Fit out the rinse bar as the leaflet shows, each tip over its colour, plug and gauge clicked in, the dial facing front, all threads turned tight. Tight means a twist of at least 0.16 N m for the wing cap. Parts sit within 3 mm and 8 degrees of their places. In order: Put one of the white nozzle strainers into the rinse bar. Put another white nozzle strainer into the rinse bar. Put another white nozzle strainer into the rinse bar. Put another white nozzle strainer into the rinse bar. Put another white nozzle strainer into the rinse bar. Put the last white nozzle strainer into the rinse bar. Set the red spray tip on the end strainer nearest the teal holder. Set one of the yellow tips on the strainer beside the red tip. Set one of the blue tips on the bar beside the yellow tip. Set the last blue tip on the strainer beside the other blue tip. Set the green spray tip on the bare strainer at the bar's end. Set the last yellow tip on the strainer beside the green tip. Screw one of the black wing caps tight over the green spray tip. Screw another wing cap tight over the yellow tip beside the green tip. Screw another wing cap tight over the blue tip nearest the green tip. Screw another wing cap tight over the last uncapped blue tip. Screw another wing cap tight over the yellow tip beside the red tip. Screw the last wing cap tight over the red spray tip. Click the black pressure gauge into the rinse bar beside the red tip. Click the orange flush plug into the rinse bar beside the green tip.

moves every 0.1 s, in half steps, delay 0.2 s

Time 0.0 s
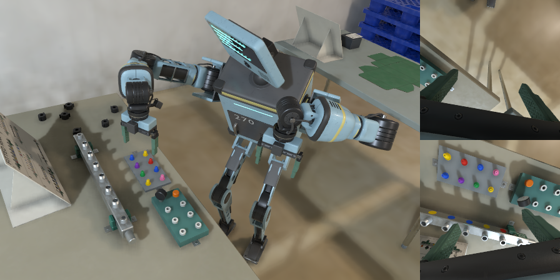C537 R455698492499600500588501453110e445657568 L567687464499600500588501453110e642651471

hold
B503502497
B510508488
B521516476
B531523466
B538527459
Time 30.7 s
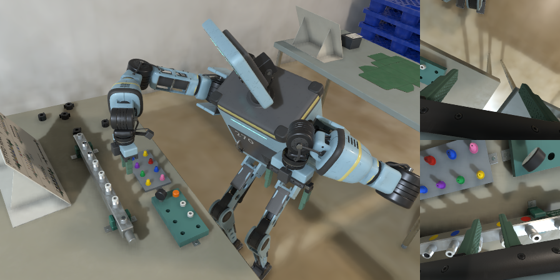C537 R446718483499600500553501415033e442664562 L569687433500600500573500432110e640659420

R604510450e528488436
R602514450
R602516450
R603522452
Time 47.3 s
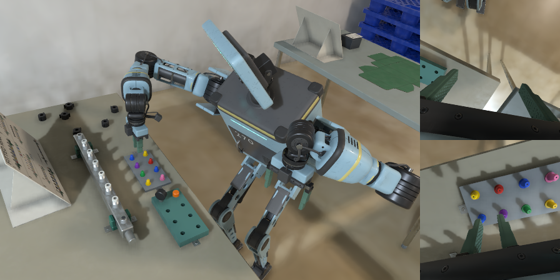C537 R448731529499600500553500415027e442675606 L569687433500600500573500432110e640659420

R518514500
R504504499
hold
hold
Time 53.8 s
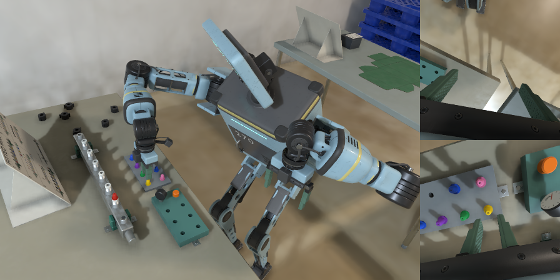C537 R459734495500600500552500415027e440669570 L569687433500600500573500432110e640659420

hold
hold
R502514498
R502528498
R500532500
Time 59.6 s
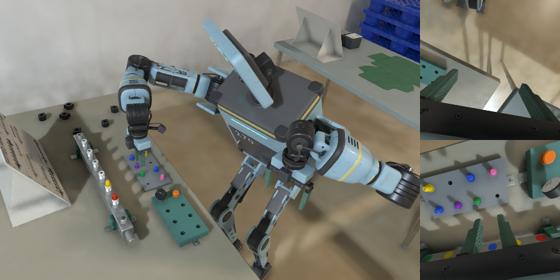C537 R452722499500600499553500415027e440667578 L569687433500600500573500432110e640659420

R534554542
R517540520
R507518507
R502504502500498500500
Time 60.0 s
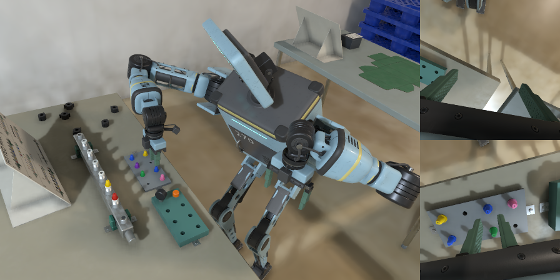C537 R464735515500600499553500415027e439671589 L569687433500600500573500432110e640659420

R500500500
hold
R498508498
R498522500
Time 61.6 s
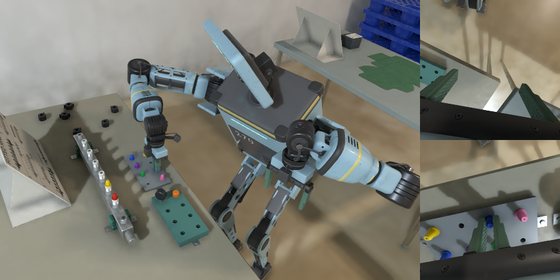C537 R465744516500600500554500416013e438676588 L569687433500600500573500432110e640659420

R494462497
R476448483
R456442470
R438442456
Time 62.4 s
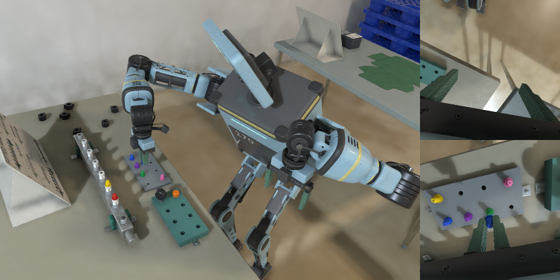C537 R454729509500600500554500416012e439669584 L569687433500600500573500432110e640659420

R418460444e506488441
R418464442e509490434
R420470446e513492430
R436486456
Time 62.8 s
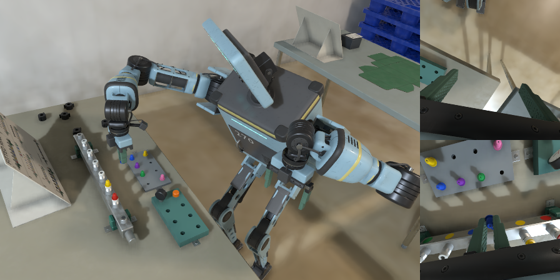C537 R435717495501600500554500416012e440665573 L569687433500600500573500432110e640659420

R453498468
R474502483
hold
hold
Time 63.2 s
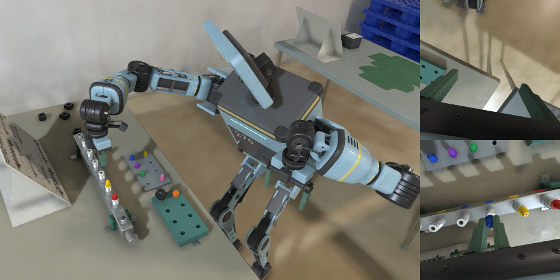C537 R421714485501600500554500416012e443665559 L569687433500600500573500432110e640659420

hold
R500516500
R500530500
R500536500
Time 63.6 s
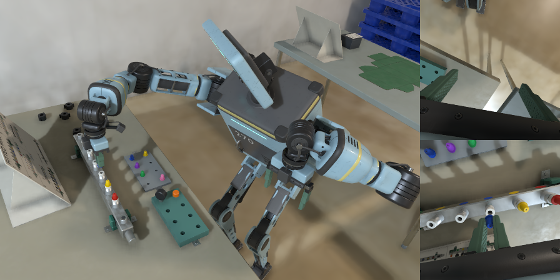C537 R420714485500600500554500416012e443665559 L569687433500600500573500432110e640659420

R502530500
R502524500
R500514500
hold
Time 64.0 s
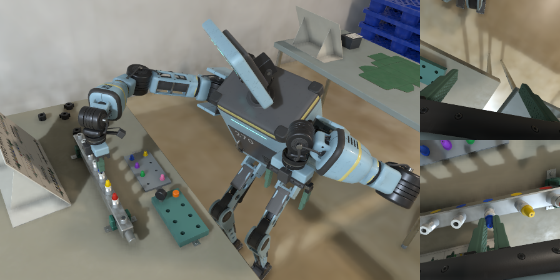C537 R420720485500600500554500416012e442668559 L569687433500600500573500432110e640659420

hold
hold
R500500500500500500515
hold
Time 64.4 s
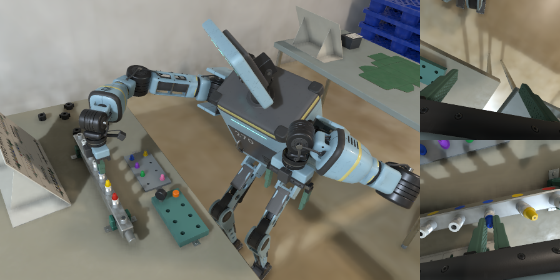C537 R420722485500600500554500416012e442669559 L569687433500600500573500432110e640659420

hold
hold
R500488502
R501464504
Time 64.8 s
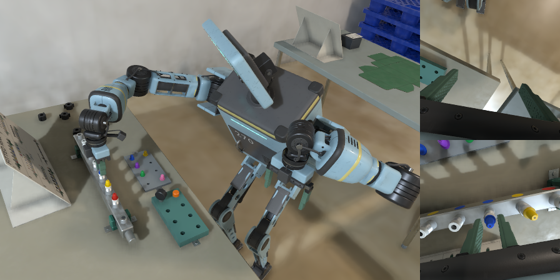C537 R420722485500600500554500416027e442669559 L569687433500600500573500432110e640659420

R509454521
R521466550
R531492581e487486588
R537518600
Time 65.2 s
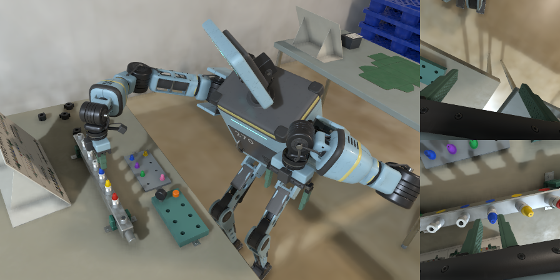C537 R421716486500600500554500416027e442667561 L569687433500600500573500432110e640659420

R540540606
R542554605
R540560602500502500500
R539564598
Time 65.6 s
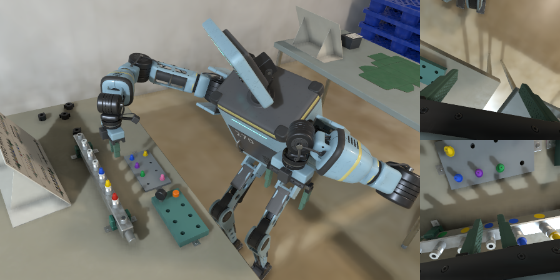C537 R429720509500600500554500416027e440667583 L569687433500600500573500432110e640659420

R533564584
R524558559
R513540535
R506518513
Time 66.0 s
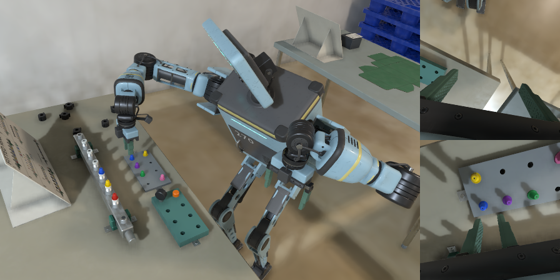C537 R436732527499600499554500416027e442676605 L569687433500600500573500432110e640659420

hold
hold
R500500500
R500508500
R500522500502500500500e499496496
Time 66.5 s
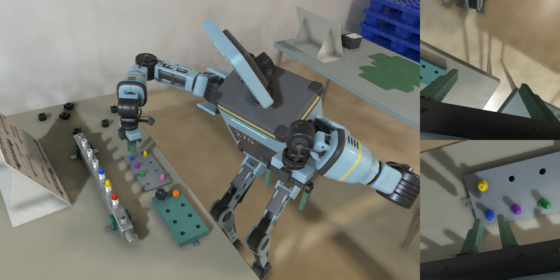C537 R437738531500600500554500416027e443678609 L569687433500600500573500432110e640659420

R498530500
R498528500
R500520500
R500510500
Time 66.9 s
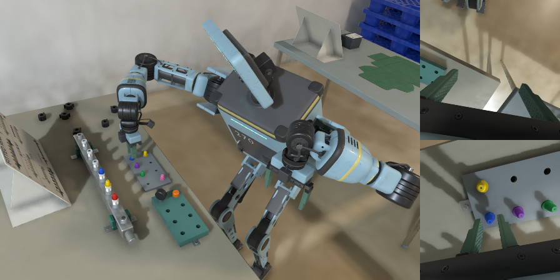C537 R437741531500600500554500416027e443678608 L569687433500600500573500432110e640659420

R500504500
R500502500
R500502500500500500482
R500500500
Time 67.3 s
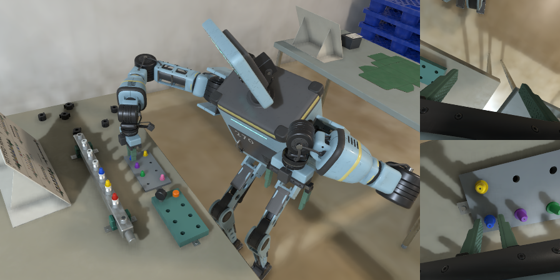C537 R437744531500600501554500416027e442679608 L569687433500600500573500432110e640659420

hold
hold
R500496500
R500480500
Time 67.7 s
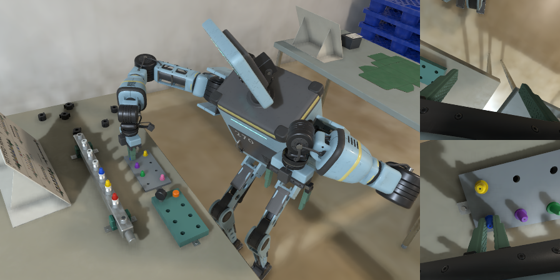C537 R437744531500600501554500416012e442679608 L569687433500600500573500432110e640659420

R495460495
R481442478
R466434460
R454432445
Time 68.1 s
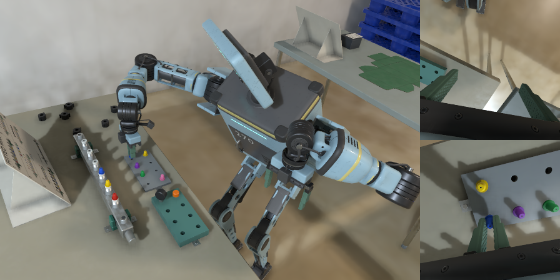C537 R437740531500600500554500416012e443678608 L569687433500600500573500432110e640659420

R445436437500502500500e489462429
R440440431
R440444429
R440450429
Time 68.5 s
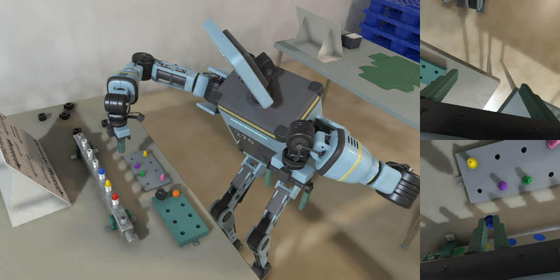C537 R428726520501600501553500415012e440672597 L569687433500600500573500432110e640659420

R440458431
R450476444
R465494460
R481502480
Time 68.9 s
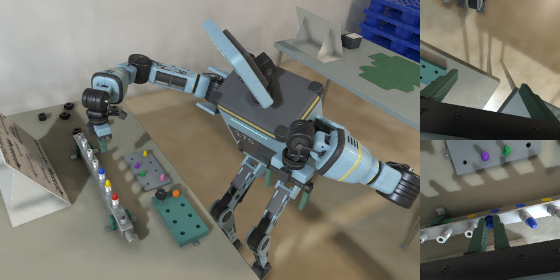C537 R417716507501600501553500415012e440666578 L569687433500600500573500432110e640659420

R493500493
hold
hold
R500516502
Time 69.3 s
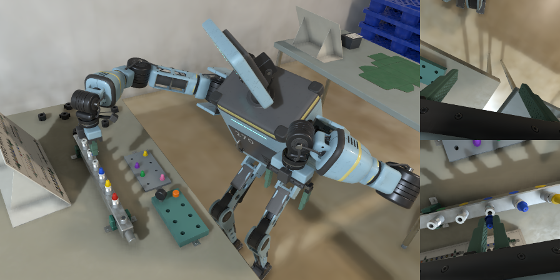C537 R411714499500600501553500415012e440666571 L569687433500600500573500432110e640659420

R500530502
R500536502
R500532500e499508504
R500522500e501500504
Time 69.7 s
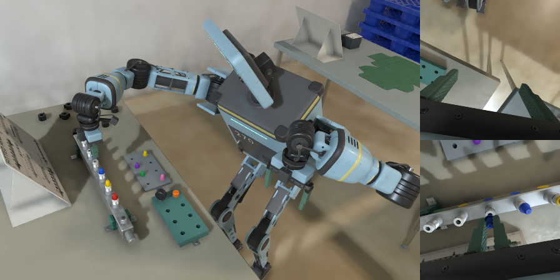C537 R411717500500600500553500415012e440668571 L569687433500600500573500432110e640659420

R502512500e501502504
R502506500
R500502500
hold
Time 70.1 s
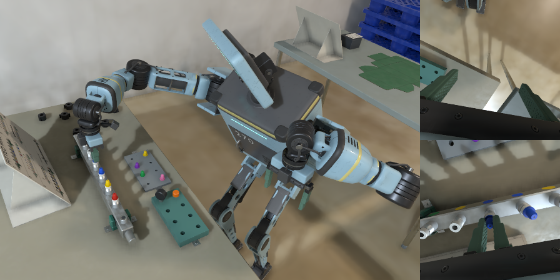C537 R411722500500600500553500415012e440669572 L569687433500600500573500432110e640659420

hold
R500500500500500500515
hold
hold
hold
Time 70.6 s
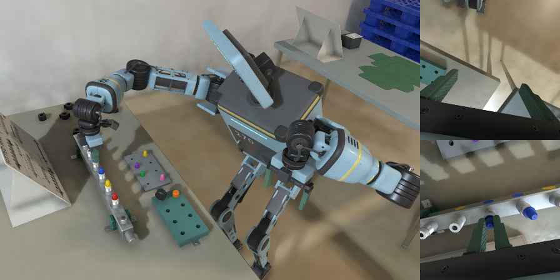C537 R411722500500600500553500415014e440669572 L569687433500600500573500432110e640659420

R500496500
R502480500
R508464499
R533468506
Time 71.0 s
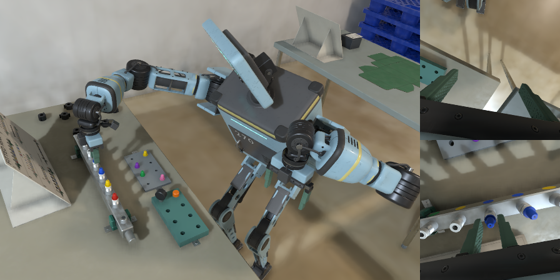C537 R411722500500600501553500415027e440669572 L569687433500600500573500432110e640659420

R562484512
R585506519
R597522519e500498544
R601536519
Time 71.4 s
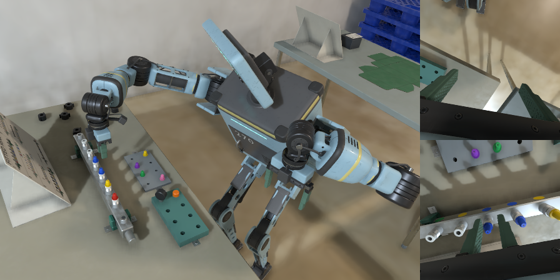C537 R420716501500600500553500415027e440667575 L569687433500600500573500432110e640659420

R601546519500498498500
R593558520
R581564518
R556562511
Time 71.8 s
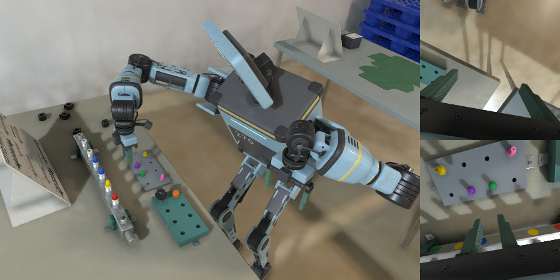C537 R439723505500600500553500415027e439668583 L569687433500600500573500432110e640659420

R531552506
R512532502
hold
hold
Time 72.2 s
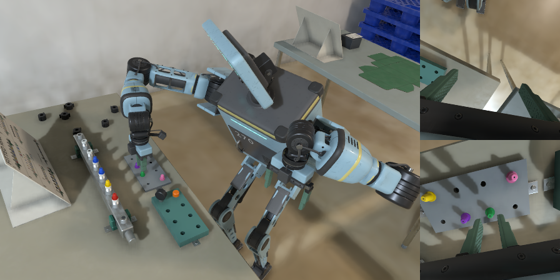C537 R452736508500600500554500416027e439673584 L569687433500600500573500432110e640659420

hold
R500514500e500500498
R500528502e499504496
R500532502
R500526500500500502500
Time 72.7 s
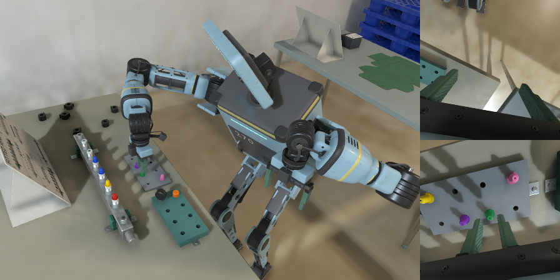C537 R452738508500600500554500416027e438673584 L569687433500600500573500432110e640659420

R502516500
R500508500500500500482
hold
hold
